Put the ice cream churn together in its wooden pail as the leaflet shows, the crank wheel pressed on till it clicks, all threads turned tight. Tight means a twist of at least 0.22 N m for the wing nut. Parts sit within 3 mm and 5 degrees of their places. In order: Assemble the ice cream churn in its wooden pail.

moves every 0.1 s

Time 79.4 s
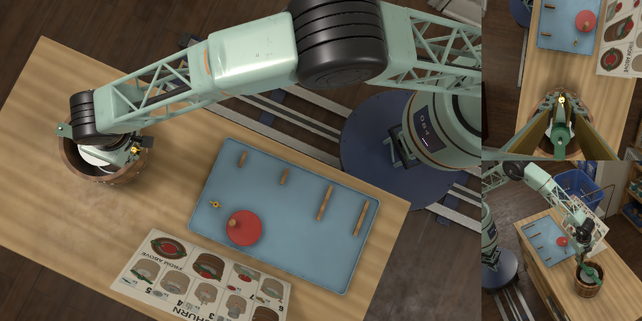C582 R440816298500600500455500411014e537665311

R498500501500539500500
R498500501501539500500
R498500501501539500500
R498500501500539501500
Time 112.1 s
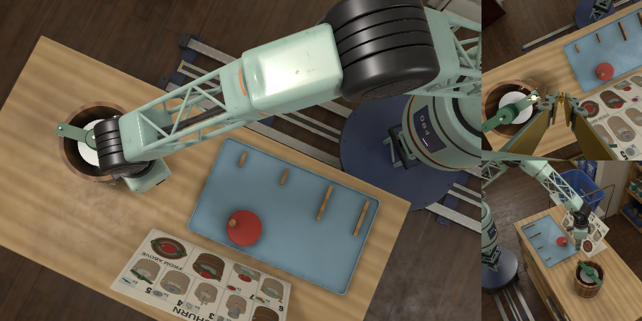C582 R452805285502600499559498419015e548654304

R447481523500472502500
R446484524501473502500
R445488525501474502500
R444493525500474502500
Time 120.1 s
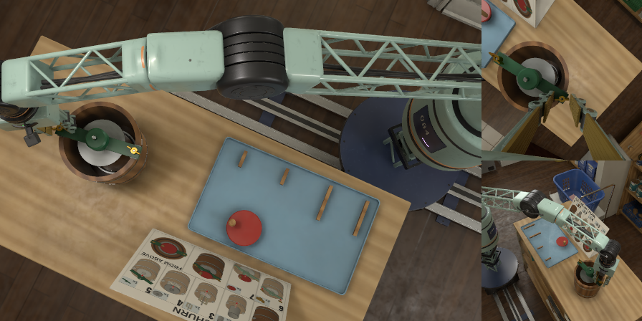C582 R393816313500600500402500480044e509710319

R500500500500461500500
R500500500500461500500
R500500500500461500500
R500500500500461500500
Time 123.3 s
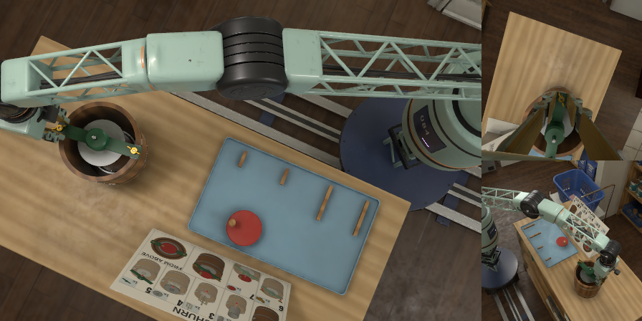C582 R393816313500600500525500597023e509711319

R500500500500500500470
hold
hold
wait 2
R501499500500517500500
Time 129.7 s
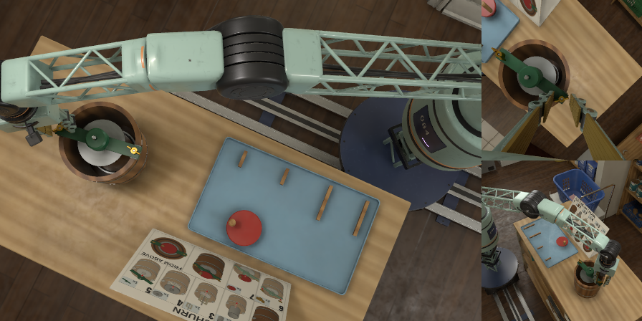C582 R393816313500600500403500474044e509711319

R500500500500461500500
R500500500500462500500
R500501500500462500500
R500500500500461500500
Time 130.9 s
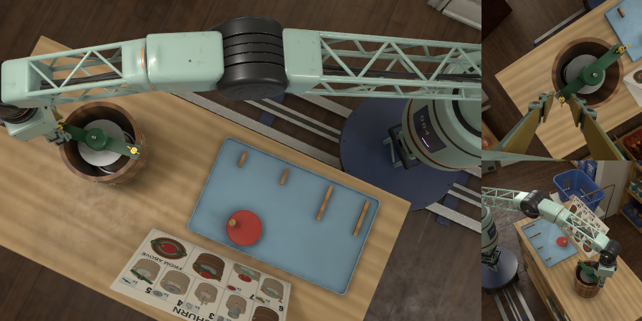C582 R393816313500600500548500412044e509711319

R500500500500462500500
R500500500500461501500
R500500500500461500500
R500499501500462500500
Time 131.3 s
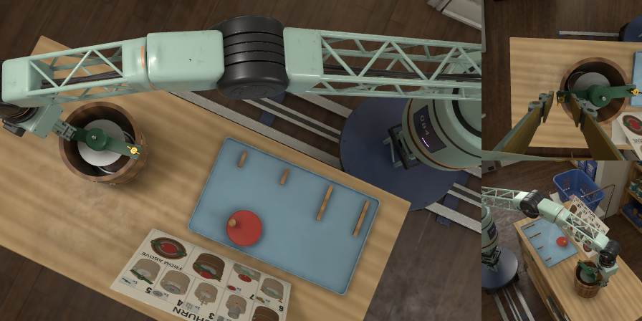C582 R393815313500600500590500455044e509711319

R499501499500462500500
R501500500500462500500
R500499500500461501500
R500500500500461501500
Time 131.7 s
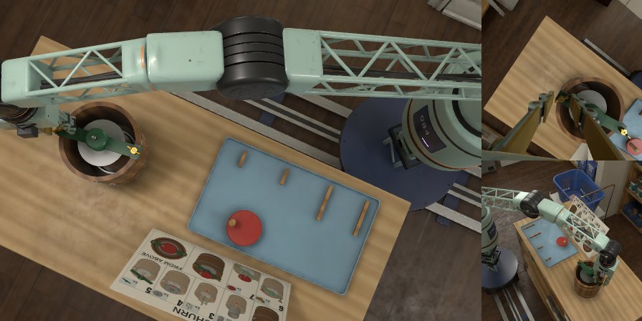C582 R393816313500600500599500514044e509710319

R500500500500462500500
R499500500500462500500
R500500500500462500500
R500500500500461500500
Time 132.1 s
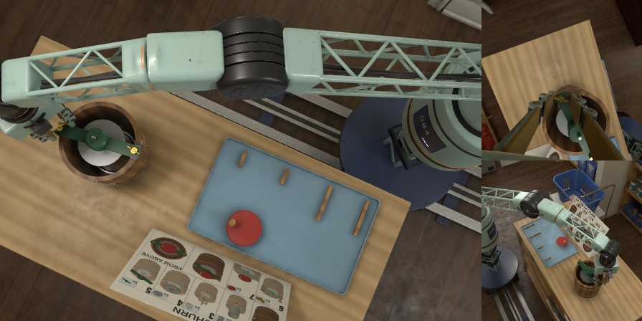C582 R393816313500600500574500567044e509710319

R500500500500461500500
R500500500500462500500
R500500500500464500500
R500500500500475500500
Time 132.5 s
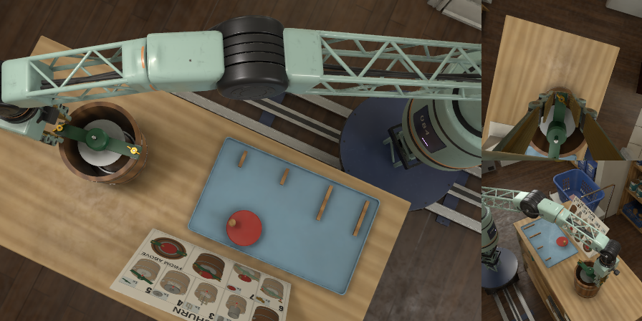C582 R393816313500600500524500597044e509711319

R500500500500487500460
R500500500500495500460
R500500500500499500460
R500500500500500500465
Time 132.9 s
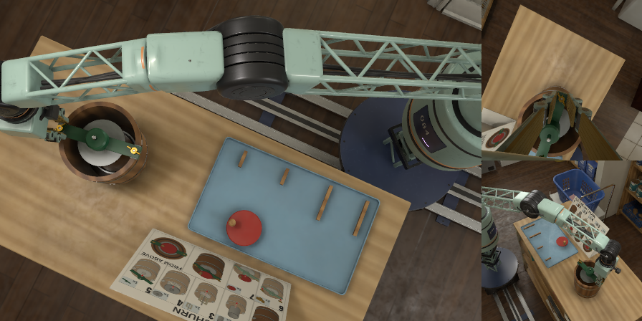C582 R393816313500600500511500599024e509711319

hold
hold
hold
hold
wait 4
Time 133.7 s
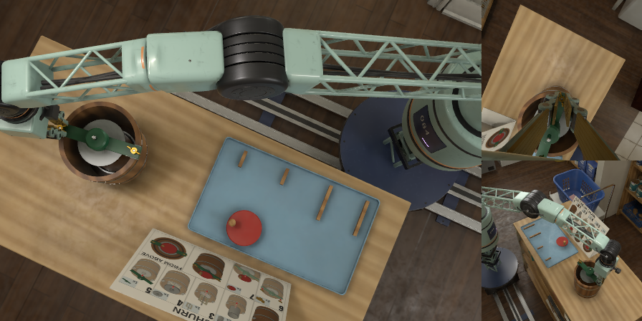C582 R393816313500600500511500599014e509711319

R500499501500517500500
R500499501500533500500
R500499501500538500500
R500499500500539500500
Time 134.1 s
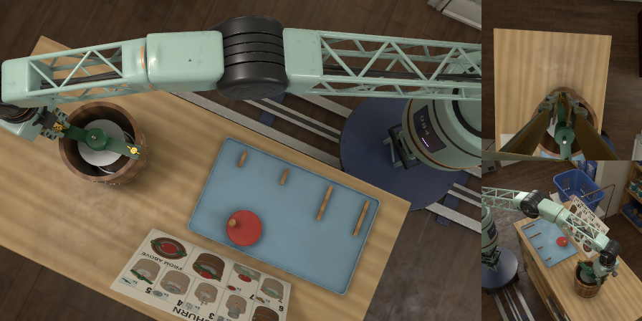C582 R393816313500600500556500583014e509711319

R500499500500539500500
R500499501500539500500
R500499501500539500500
R500499501500538500500
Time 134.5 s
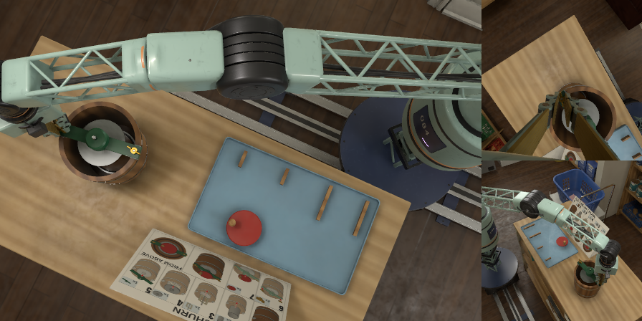C582 R393816313500600500593500536014e509710319

R500499501500538500500
R500499501500539500500
R500499501500539500500
R500499501500539500500
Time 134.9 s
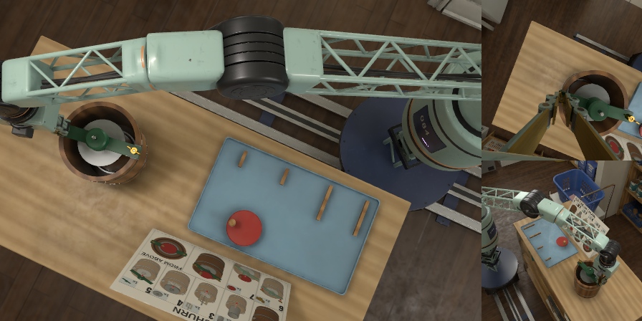C582 R393816313500600500597500477014e509710319

R500499501500539500500
R500499501500539500500
R500499501500538500500
R500499501500538500500
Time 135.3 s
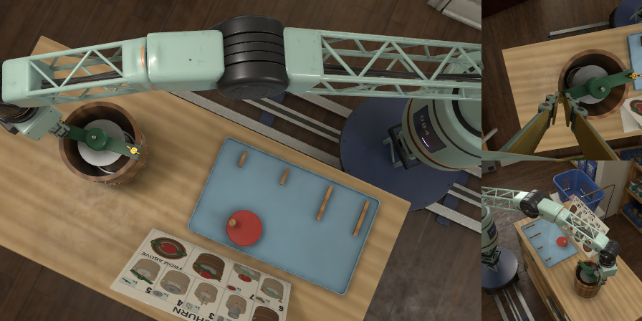C582 R393816313500600500567500426014e509710319

R500499501500539500500
R500499501500539499500
R500499501500539499500
R500499501500539500500
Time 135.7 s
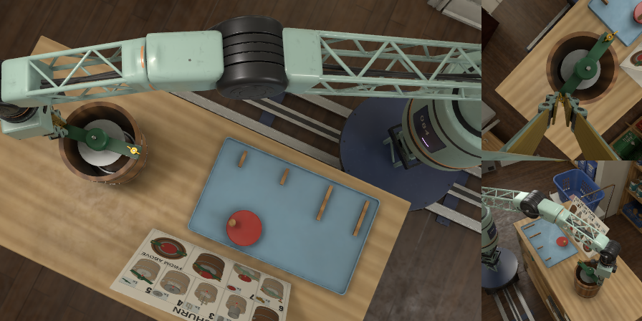C582 R393816313500600500513500401014e509711319

R500499501500538500500
R500499501500538500500
R500499501500539500500
R500499500500539500500
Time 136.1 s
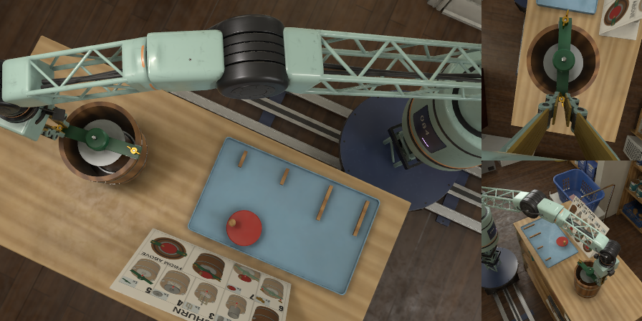C582 R393816313500600500455500411014e509710319

R500499500500538499500
R500499500500539499500
R500499501500539500500
R500499501500538500500
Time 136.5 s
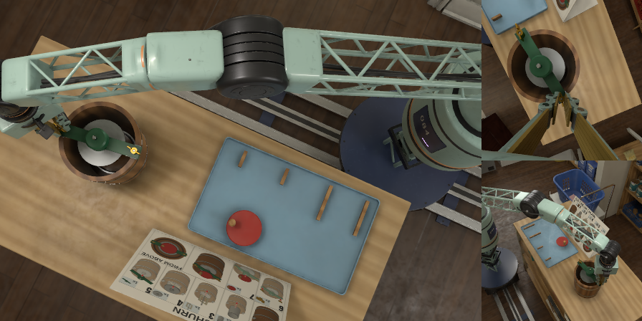C582 R393816313500600500412500452014e509711320

R500499500500539500500
R500498500501539500500
R500498500501538500500
R500498500500538500500
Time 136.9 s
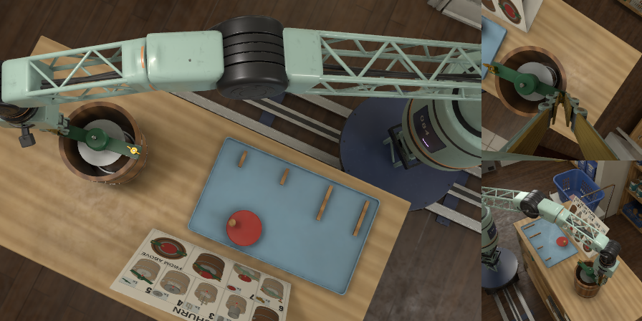C582 R393816313500600500401500510014e509710319

R500498500500539500500
R500498500500539500500
R500498500500539500500
R500498500500539500500
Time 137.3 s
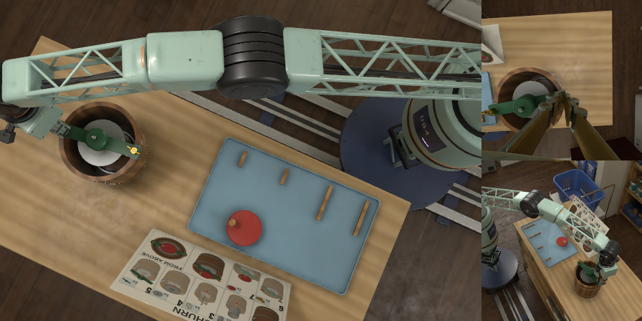C582 R393816313500600500424500565014e509710319

R500498500500538500500
R500498500500538500500
R500498500500536500500
R500498500500526500500
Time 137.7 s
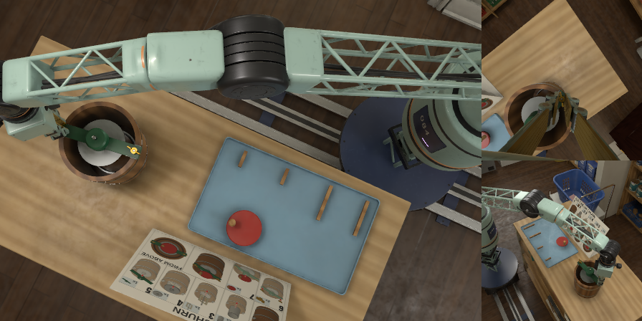C582 R393816313500600500470500595014e510710319

R500498500500514500530
hold
R500498500500501500500
hold
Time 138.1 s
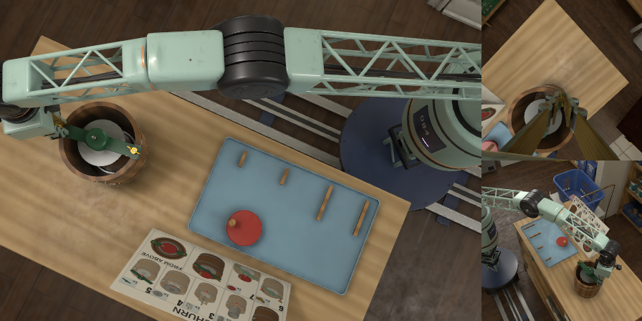C582 R393816313500600500478500598014e510710319

hold
hold
R500500500
hold
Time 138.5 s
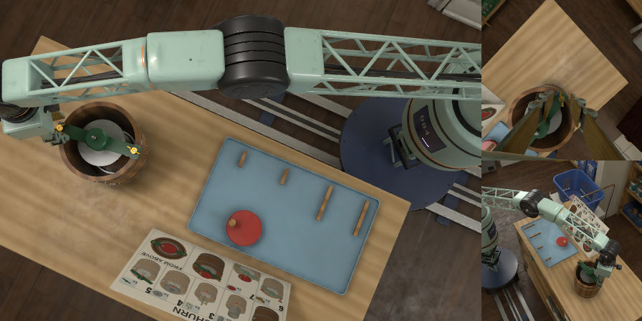C582 R393815313500600500478500597044e510710319

hold
hold
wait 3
R500501500
hold
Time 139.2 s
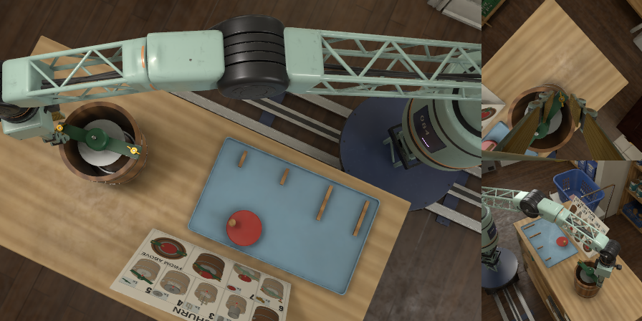C582 R393816313500600500478500597045e509710319

hold
hold
R500500500500484500500
R500500500500467500500
R500500500500461500500
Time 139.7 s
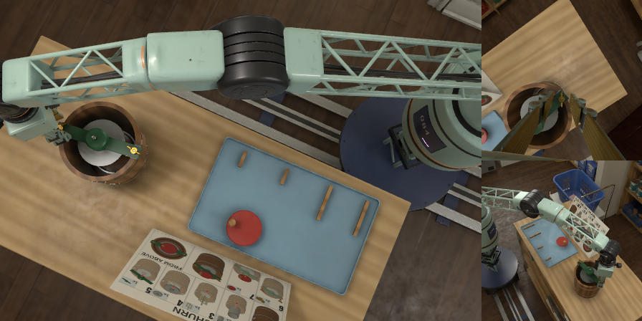C582 R393816313500600500454500589044e509710319

R500500500500461500500
R500500500500462500500
R500500500500461500500
R500500500500461500500
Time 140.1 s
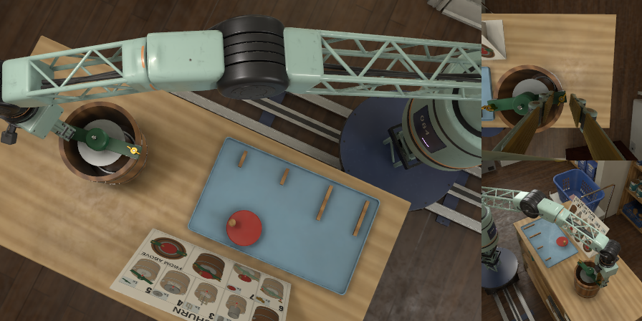C582 R393816313500600500412500547044e509710319

R500500500500462500500
R500500500500462500500
R500500500500461500500
R500500500500461500500
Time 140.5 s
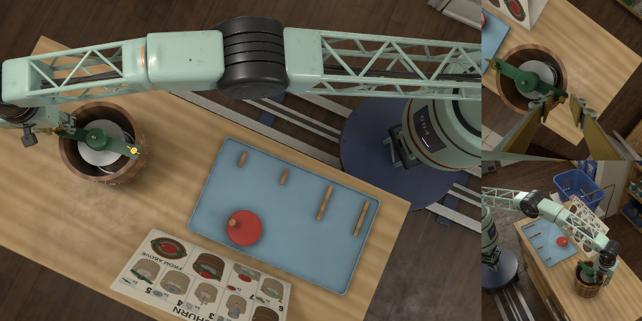C582 R393816313500600500401500489044e509710319

R500500500500462500500
R500500500500462500500
R500500500500461500500
R500500500500461500500
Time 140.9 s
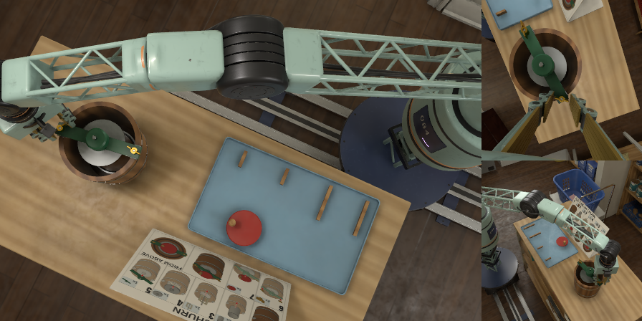C582 R393816313500600500425500434044e509710319

R500500500500462500500
R500500500500462500500
R500500500500462500500
R500500500500461500500
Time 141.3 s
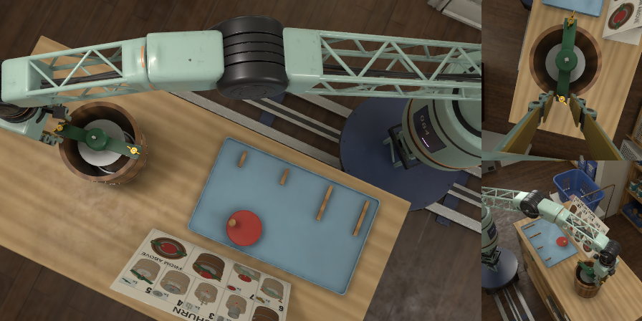C582 R393816313500600500475500403044e509711319

R500500500500461500500
R501500500500462500500
R501500500500462500500
R500500500500462500500
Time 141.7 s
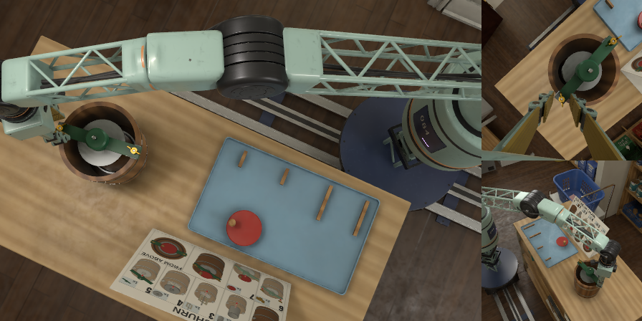C582 R393816313500600500534500406044e509711319

R499500500500461500500
R500500500500461500500
R500500500500462500500
R500500500500462500500
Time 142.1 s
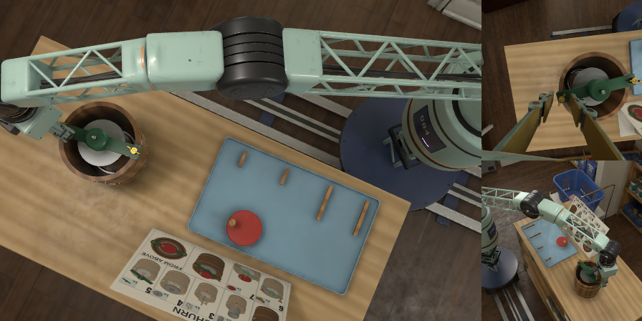C582 R393815313500600500582500442044e509711319

R500501500500461500500
R500501500500461500500
R500500500500462501500
R500500500500462500500
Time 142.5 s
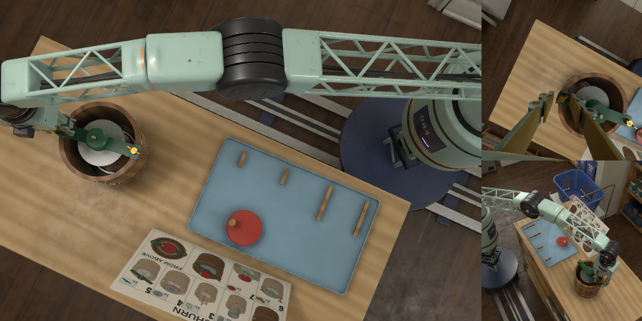C582 R393816313500600500600500499044e509711319

R501499500500461500500
R500500500499461500500
R500499500499462500500
R499500500500462500500
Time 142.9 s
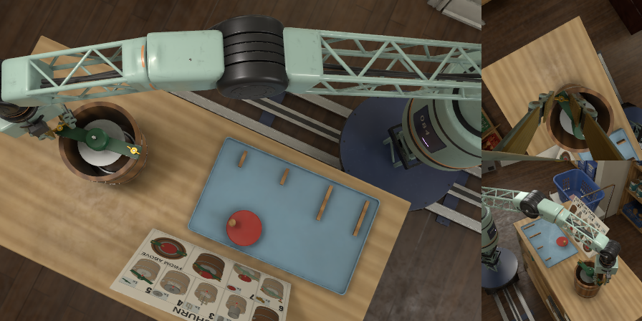C582 R393815313500600500583500555044e509711320

R500501500500461500500
R501500500500462501500
R500500501500462501500
R500500500500463500500
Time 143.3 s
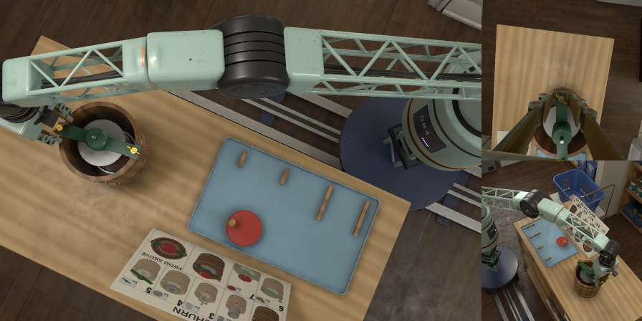C582 R393816313500600500537500593044e509710319

R499500500500475500500
R500499500500487500460
R500499500500495500460
R500501500500499500460
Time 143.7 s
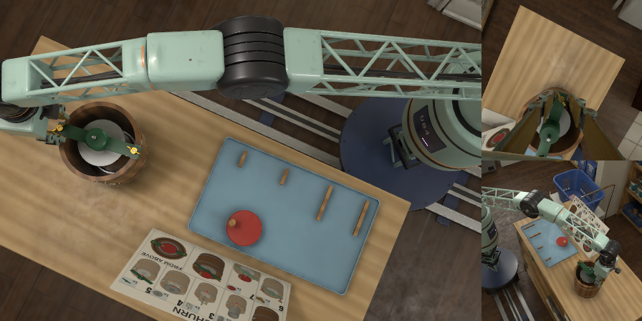C582 R393816313500600500512500599040e509710319

R500501500500500500460
hold
hold
hold
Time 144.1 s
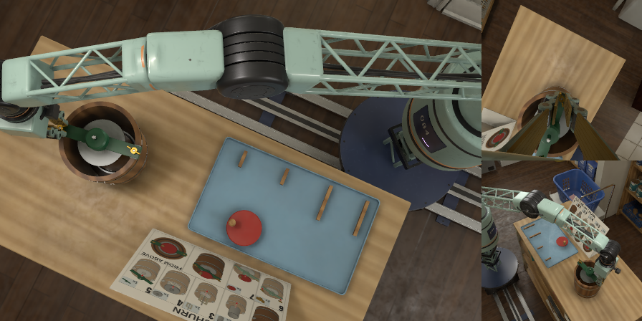C582 R393816313500600500511500599014e509710319

hold
R500499500500517500500
R500499500500533500500
R500499500500538500500
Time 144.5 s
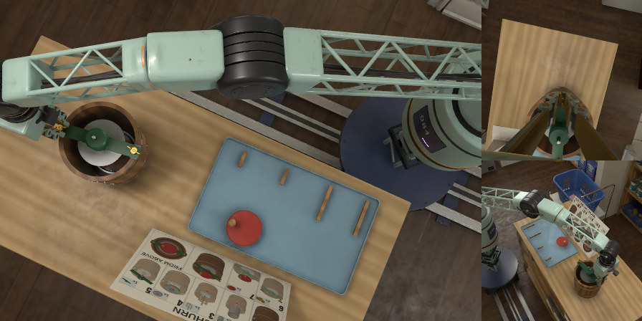C582 R393816313500600500543500590014e509710319

R500499500500539500500
R500499500500539500500
R500499500500538499500
R500499500500538499500
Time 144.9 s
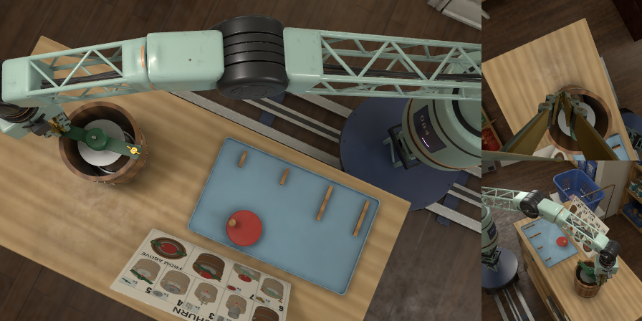C582 R393816313500600500586500550014e509710319

R500499500500539500500
R500499500500539500500
R500499500500539500500
R500499500500539500500
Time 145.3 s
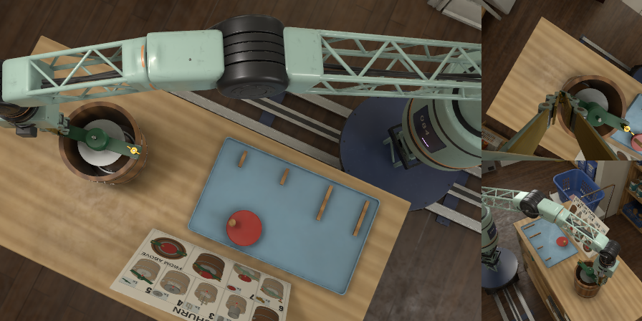C582 R393816313500600500600500492014e509710319

R500499500500539500500
R500499500500538500500
R500499500500538499500
R500499500500539499500
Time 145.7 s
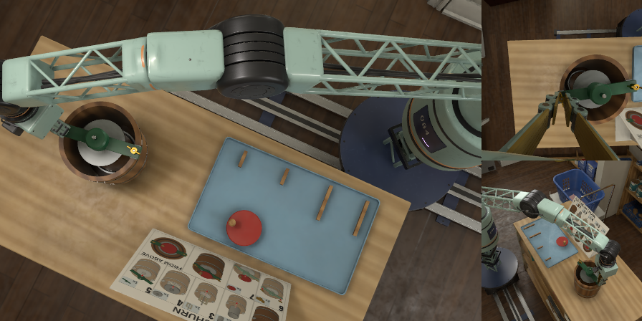C582 R393816313500600500578500437014e509710319

R500499500500539500500
R500499500500538500500
R500499500500538500500
R500499500500539500500
